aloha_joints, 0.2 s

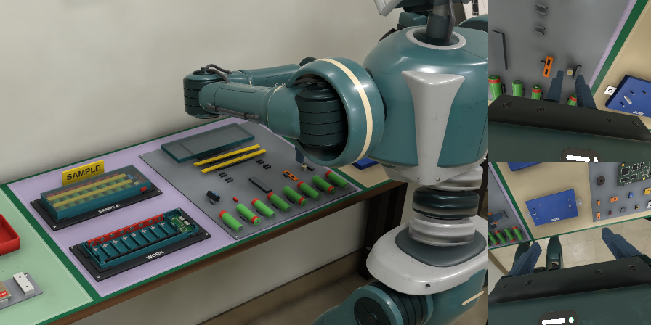R joints -10 112 21 131 -68 83 -134, 312 -314 241, 0 0 -100, 0 -100 0, 110. L joints 76 9 -95 98 -105 85 94, 365 -43 42, 0 0 -100, 5 -100 0, 23. Torso joints 390. Base. Camera -739 1025 934, 67 -54 -52, -60 -80 5
[1.319, 0.151, -1.664, 1.713, -1.840, 1.479, 1.635, 0.21, -0.176, 1.950, 0.359, 2.288, -1.180, 1.448, -2.346, 1.00, 0.390, 0.000, 0.000, 0.000]

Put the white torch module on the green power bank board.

[1.297, 0.147, -1.683, 1.694, -1.863, 1.458, 1.629, 0.16, -0.176, 1.950, 0.359, 2.288, -1.180, 1.448, -2.346, 1.00, 0.390, 0.000, 0.000, 0.000]
